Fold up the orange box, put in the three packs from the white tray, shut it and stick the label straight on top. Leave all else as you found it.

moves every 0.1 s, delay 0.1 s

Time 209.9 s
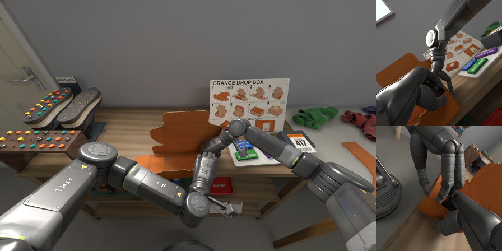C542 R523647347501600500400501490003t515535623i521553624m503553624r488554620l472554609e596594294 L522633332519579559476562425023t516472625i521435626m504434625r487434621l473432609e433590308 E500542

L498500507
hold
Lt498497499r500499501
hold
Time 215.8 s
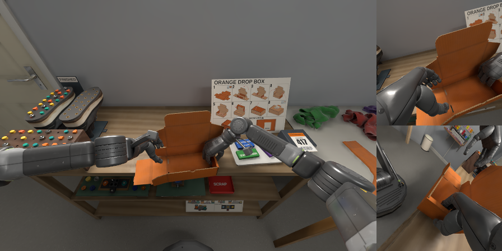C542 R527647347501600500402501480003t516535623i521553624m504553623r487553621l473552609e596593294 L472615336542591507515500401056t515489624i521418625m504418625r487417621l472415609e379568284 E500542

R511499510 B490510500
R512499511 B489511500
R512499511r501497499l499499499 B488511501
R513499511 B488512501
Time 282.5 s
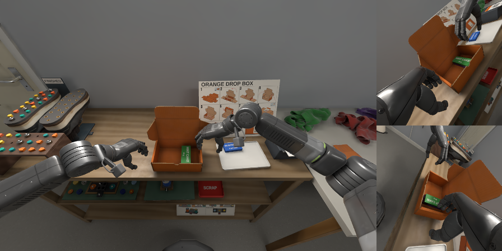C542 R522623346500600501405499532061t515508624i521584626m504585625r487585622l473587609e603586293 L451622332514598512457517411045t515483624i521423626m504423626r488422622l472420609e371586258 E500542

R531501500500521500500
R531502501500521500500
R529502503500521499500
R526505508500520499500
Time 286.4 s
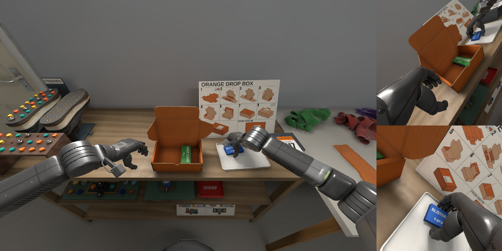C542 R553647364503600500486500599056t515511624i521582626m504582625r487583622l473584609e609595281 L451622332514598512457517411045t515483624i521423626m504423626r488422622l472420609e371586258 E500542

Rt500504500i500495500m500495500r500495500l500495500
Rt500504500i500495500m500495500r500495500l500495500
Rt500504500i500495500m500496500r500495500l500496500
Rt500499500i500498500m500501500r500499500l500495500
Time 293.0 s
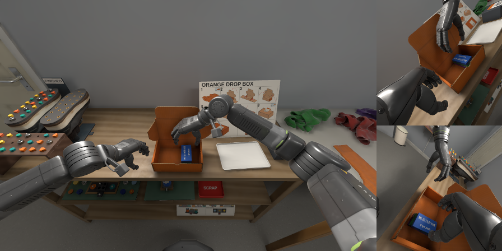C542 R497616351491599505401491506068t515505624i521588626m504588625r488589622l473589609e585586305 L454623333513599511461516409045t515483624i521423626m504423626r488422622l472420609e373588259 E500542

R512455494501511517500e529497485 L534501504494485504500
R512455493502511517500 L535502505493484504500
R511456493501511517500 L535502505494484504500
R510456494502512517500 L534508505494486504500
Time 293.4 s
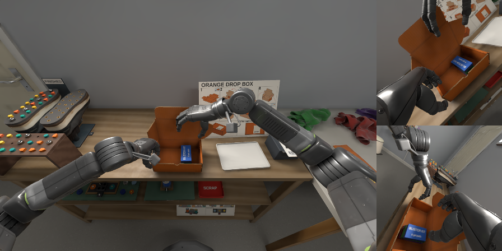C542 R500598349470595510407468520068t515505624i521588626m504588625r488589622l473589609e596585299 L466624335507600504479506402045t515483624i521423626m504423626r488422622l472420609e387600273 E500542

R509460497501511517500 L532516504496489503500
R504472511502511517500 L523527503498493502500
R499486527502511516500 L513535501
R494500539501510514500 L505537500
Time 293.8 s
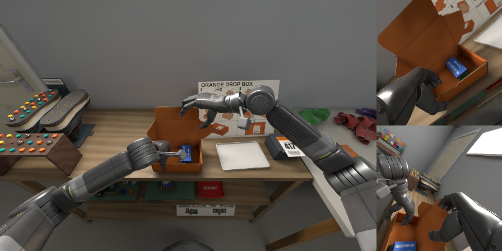C542 R502585351451585518421448533068t515505624i521588626m504588625r488589622l473589609e602586294 L476632336503600500492500400045t515483624i521423626m504423626r488422622l472420609e403608283 E500542

R491507541501507511500 L501533500
R492510538501506509500 L499526499e497506492
R494508529501505506500 L499520499
R497504516501503504500 L500516499
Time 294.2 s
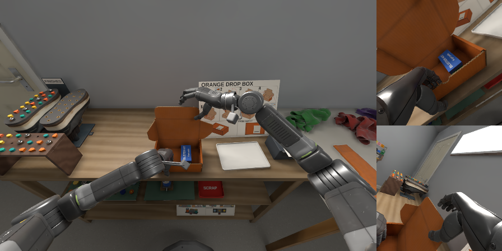C542 R499587367441577524434437540068t515505624i521588626m504588625r488589622l473589609e596592295 L478644336503600500492500400045t515483624i521423626m504423626r488422622l472420609e404612278 E500542

L500515499
L500515498
R500499499 L499516498
L499516497i500498500m501498501
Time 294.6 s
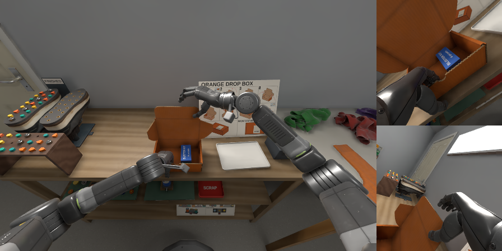C542 R499587370440575526436435540068t515505624i521588626m504588625r488589622l473589609e593594296 L478648337504600502493503400044t515483624i521424625m503425625r488422622l472420609e403613277 E500542

Lm501496501
hold
Li500497501m501495502
hold
Lt501501500i501496501
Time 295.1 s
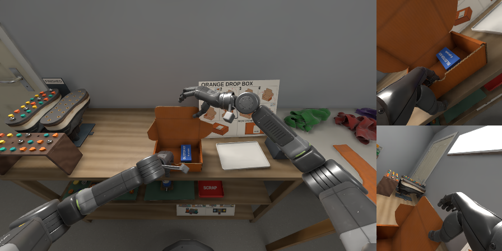C542 R499587370440576526436435540068t515505624i521588626m504588625r488589622l473589609e593594297 L478648338504600504493504400044t515483624i521425625m504424624r488422622l472420609e403613277 E500542

Lm500495502
R499500503 Li501495501m500495503
hold
Lt501502501
R500500502 Li501494501m500495503
Lm500494503
Lm499494503
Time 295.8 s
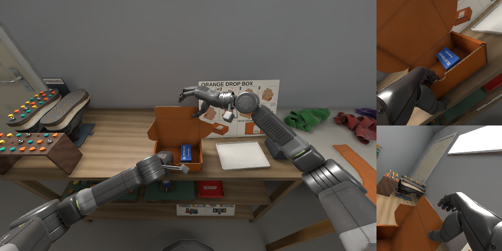C542 R498587371440576526436435540068t515505624i521588626m504588625r488589622l473589609e593594297 L478648338504600504493504400044t515482625i521424625m505423624r488422622l472420609e403613277 E500542

R500504502
R500513502502500500500 Lt501503500i501494501
R501522501504500500500e502510491 Lt501504500
R501524500509500500500
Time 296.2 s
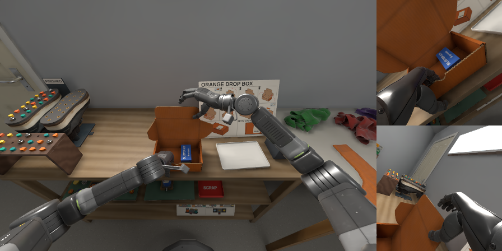C542 R499590371440575527436434539068t515505624i521588626m504588625r488589622l473589609e593595297 L478648338504600504492504400045t515483625i521422626m504424625r488422622l472420609e403613277 E500542

R501520498513500499500 Lm500493504
R500513496518500500500
R500507496520500500500
R500507496521500499500i500498500 Lt500499500m499492504
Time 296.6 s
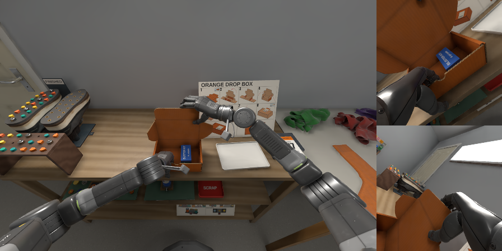C542 R499596370440568542436428526068t516505624i521590625m504588625r488589622l473589609e593601292 L478648338504600505493505400048t516486625i521422626m504423625r488422622l472420609e403614277 E500542

R499507497521500499500 Li500497500
R499508496521500499500t497500500i501496500 Lt499498500
R499510496522500499500t495500500i501495500 Li500499500
R499512496522500499500t493500500i501494501 Lm500492504
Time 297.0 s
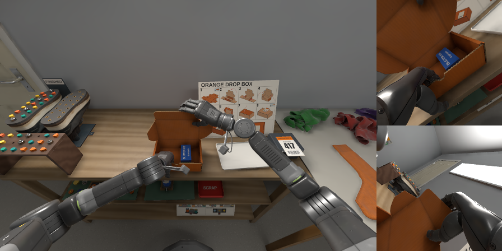C542 R499597368440554559436424505069t520505625i520592625m504588625r488589622l473589609e592609285 L478649338504600505492505400049t515485625i521420626m503423625r488422622l472420609e403614277 E500542

R499514495522499499500i502493501 Lt500498500
R499517493522499499500t493499500 Li500501500
R499522490520499499500t495497500i502492501
R499528489515500499500t496497499 Lt499498499i500502500
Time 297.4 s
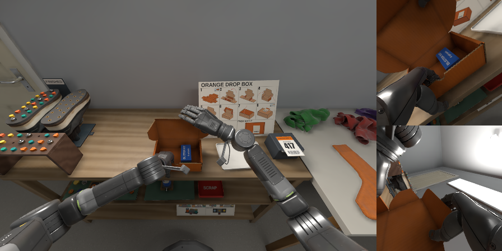C542 R499601365440535572436426483068t513507625i521591625m504588625r488589622l473589609e584620276 L478648338503600505492505400049t515485625i521420626m504423625r488422622l472420609e404614277 E500542

R499532493508500499500t501499500i501492501 Lt499497499m501492504
R499533501501500499500t503500500 Li500503499m501491504
R499530509495500499500i501491500
R500526514492500499500e498499506 Lt500501500
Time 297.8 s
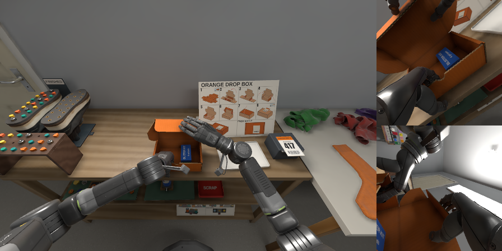C542 R499611363440528575436427476069t513505624i521590625m504588625r488589622l473589609e575628267 L478648338503600505493505400045t515483624i521422625m504423625r488422622l472420609e404614277 E500542

R500517511493500499500t501500500i501492500e502497506
R500503502498500499500e505498501 Li500500501
R500490494e511498498 Lt501501501
R500481491496500499500m501497500 L499515497m500490505
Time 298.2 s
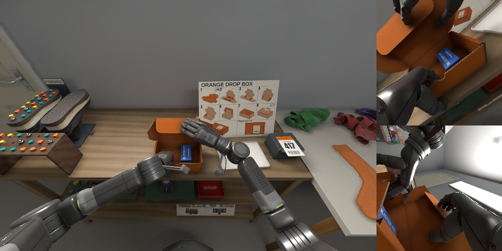C542 R499615364440532574436426480068t515505624i522586625m504589626r488589622l473589609e575628268 L478648338503600505493505400045t515483624i521423625m504424625r488422622l472420609e404614277 E500542

R500476492492500500500i500496500m500499500 Li500499500
R500478495489500500500 Lm500489504
R500485498490500500500i499498500 Lt501502500
R501492500i499499500
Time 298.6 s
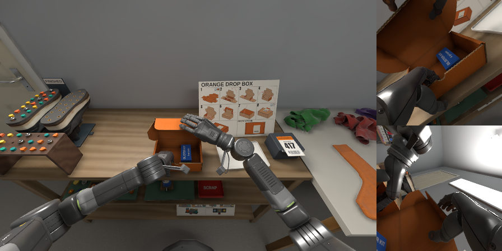C542 R499606361441540570435425488066t515505625i522584625m504588626r488589622l473589609e584624270 L478648338503600504492505400045t515483625i521423625m504423625r488422622l472420609e404614277 E500542

Ri499500500
Ri499501500 Lm500488504
Ri499502500 Lt501502500
hold
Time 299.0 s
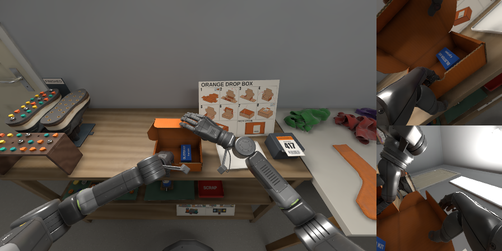C542 R499605360441542569435425490067t515505625i521586625m504588626r488589622l473589609e587621271 L478648338503600504493505400045t515483624i521422625m504423625r488422622l472420609e404614277 E500542

Ri500501500
R499501502i501501500 Li499501500m499488504
R498502503
Lm500487505
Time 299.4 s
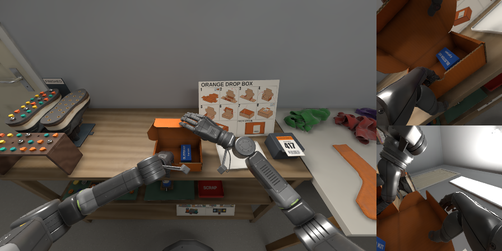C542 R499605360441542569435424490067t515505625i521587625m504588626r488589622l473589609e587621271 L478648338503600505493505400047t515485624i521422625m504423625r488422622l472420609e404614277 E500542

Li500501500
R499501502499500500500 Lt500499500
Ri501501501
R500501502t500501500i501500500m500498500r500499500l499500500
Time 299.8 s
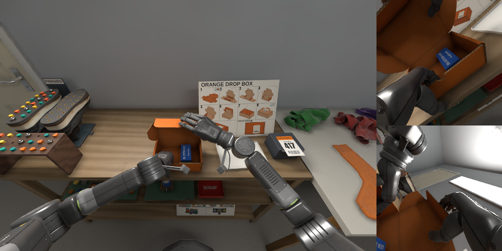C542 R499605360440542568436424490068t515505625i521588625m504588626r488589622l473589609e587621271 L478648338503600505493505400047t516485624i521423625m504423625r488422622l472420609e404614277 E500542

R503498502495500500500t500507500i500501500m500493500r500493500l500494500 Lm500486505
R507494502489500500500t500511500i500502500m500488500r500488500l500490500 Lt499499500
R511490501484500500500t500511500m500489500r500488500l500491499 Li501500500
R514489501481500500500t500504500i500501500m500494500r500495500l500498499e535466516 Lm501486504
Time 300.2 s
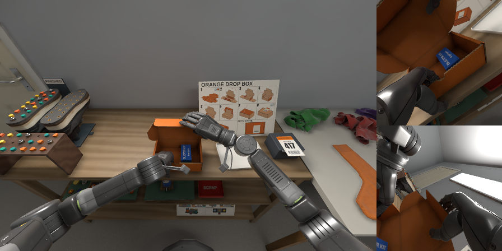C542 R500604360440548564436424497056t515513625i521590626m504579626r488580622l473580610e590619273 L478648338503600505493505400046t515484624i521423625m504423625r488422622l472420609e404614277 E500542

R519489501479500500500t500503500i500501500r500497500l500498500
R525490501479500500500t500503500m500499500
R537496501484500500500t500501500i500499500r500502500l500501500
R550503501490500500500t501513498i500492500m500496499r500502500l500501500 Li499500500
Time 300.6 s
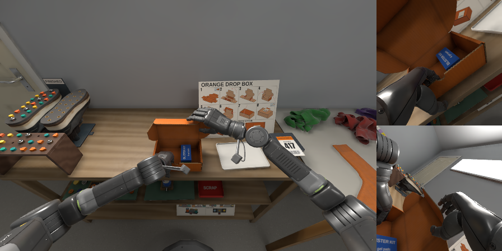C542 R509601359440564549435426518050t515518625i521591626m504575626r488575622l473577609e603606278 L478648338503600505493505400046t515484624i522423625m504423625r488422622l472420609e404614277 E500542

R558508501494500501500t500501500i500498500m500500499r500499500l500499500
R559508501496500501500t500499500i500495500m500501500
R555512504495500499500i500491500
R548518509493500496500i500490499e513491491
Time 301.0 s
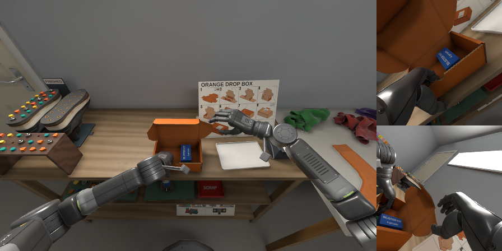C542 R531603359440567544436427523044t515521624i521585626m504574625r488575622l472577609e611604269 L478648338503600505493505400046t515484624i521423625m504423625r488422622l472420609e403614277 E500542

R531529518489501493500t500504500i500500499m500499500e506488507
R511538527485503490500t501519496i500495499m500495499
R495542534484503488500t500499500i500496500m500501500
R487541537485503488500m500502500
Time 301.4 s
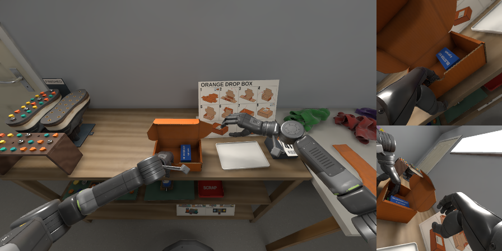C542 R542615365448579534430438536029t515530623i521577625m504571625r488575622l472577609e613601271 L477648338503600505493505400046t515484624i521423625m504423625r488422622l472420609e403614277 E500542

R476528532490502492500
R467513523
R465503510499501498500
R472500500
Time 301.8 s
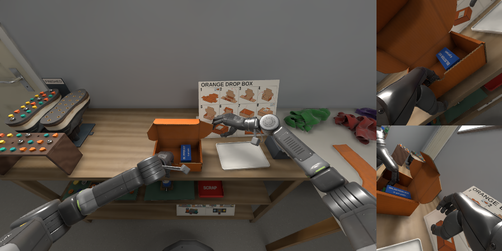C542 R532625375456586525425450543040t515520624i521575625m504574625r488575622l472577609e603600284 L478648338503600505493505400046t515484624i521423625m504423625r488422622l472420609e404614277 E500542

R483500496
Lt501500500i501499500
hold
hold
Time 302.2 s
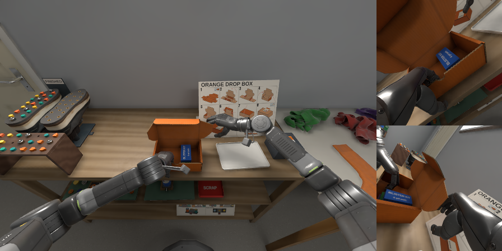C542 R527625374457587525425450544040t515520624i521575625m504574625r488575622l472577609e601600286 L478648338503600505493505400046t515484624i521423625m504423625r488422622l472420609e404614277 E500542

R500501492
R499501481
R498502472
R495502470e519497481 Li499500500
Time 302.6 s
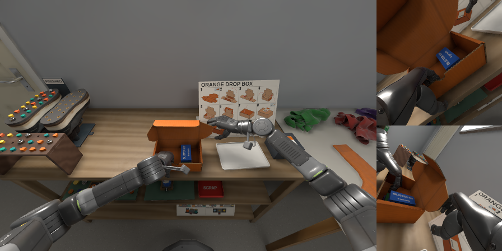C542 R527625369457587525425450544040t515520624i521575625m504574625r488575622l472577609e604601283 L478648338503600505493505400046t515484624i522422625m504423625r488422622l472420609e404614277 E500542

R488502472
R480500477
R470498485500502500500
R466496494500506500500i501501501
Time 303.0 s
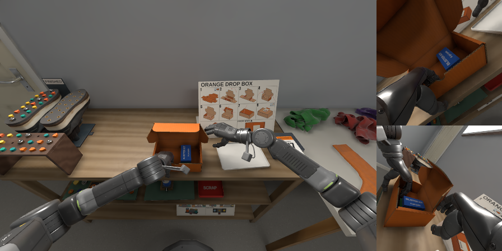C542 R522626359457587526426450545039t515520624i520573625m504574625r488575622l472577609e609600277 L477648338503600505493505400046t515484624i521423625m504423625r488422622l472420609e403614277 E500542

R466496502500511500500
R469497507500514500500i501502501 Lt500499500i500501500
R475498510500515500500m501503501
R483499510500512500500 Lt499499500m501491504
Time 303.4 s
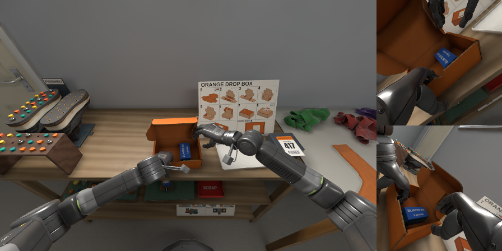C542 R511624359462587532433450555038t515520624i521574626m504572625r488575622l472577609e604603279 L477648338503600505493505400049t516484624i521423625m504418625r488422622l472420609e403614277 E500542

R497500504500503500500i500500499m501503501 Lm501494504
R508501497500493500500 Lt499499500m501496504
R519502494500486500500m500503501 Lm501498504
R525503495499484500500e527471501 Lt499499500m501499504
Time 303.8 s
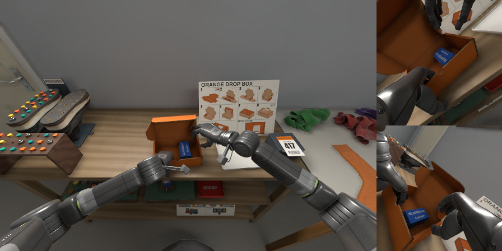C542 R510624359462587532434450556039t515520624i521574625m504574626r488575622l472577609e601606279 L478648338503600505493506400049t515484624i521423625m504416626r488422622l472420609e404614277 E500542

R529501500499487500500e519482496 Lm501500504
R527500503500491500500 Lm501501503
R524500505500495500500m500500499 Lm500501503
R519501505m500499499 Lt501501500m500502503
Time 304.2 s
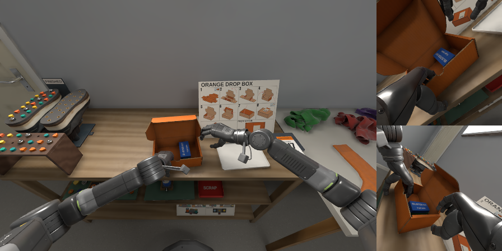C542 R521624358457587526426450544040t515520624i521574625m504576626r488575622l472577609e610598278 L478648338503600506493506400048t514483624i521423625m504418626r488422622l472420609e403614277 E500542

R511500503 Lm500503502
Rm500499500 Lm501504502
R499500501 Lm501505502
Lm501505502
Lm501506502
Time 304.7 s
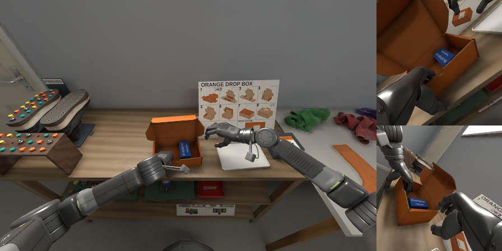C542 R525625358457587525425450544040t515520624i521574625m504575625r488575622l472577609e611598276 L478648338503600506493506400048t515484624i521423625m504418626r488422622l472420609e403614277 E500542

hold
Lm501507501
Lm501508501
R499500500
Lm500508501
Lt500499500m500508501
